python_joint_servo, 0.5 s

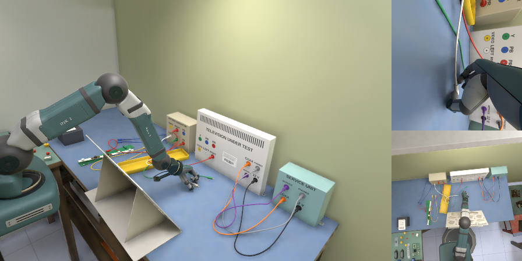R joints 12 55 103 -30 -53, 671 -148 1, 29 -56 -78, 88 47 0, 12, tips 17 28 106, 17 66 108, 6 43 74. Torso joints 623. Base. Camera 16 -795 720, 63 65 -43, 73 -68 5
arm.servo_j([0.209, 0.967, 1.798, -0.525, -0.932])
arm.gripper.move(0.012)
arm.move_thumb(0.017, 0.028, 0.106)
arm.move_index(0.017, 0.066, 0.108)
arm.move_middle(0.006, 0.043, 0.074)
torso.move(0.623)
base.move(0.000, 0.000, 0.000)

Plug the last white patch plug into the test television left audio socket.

arm.servo_j([0.209, 0.972, 1.795, -0.527, -0.932])
arm.gripper.move(0.004)
arm.move_thumb(0.018, 0.033, 0.106)
arm.move_index(0.018, 0.061, 0.108)
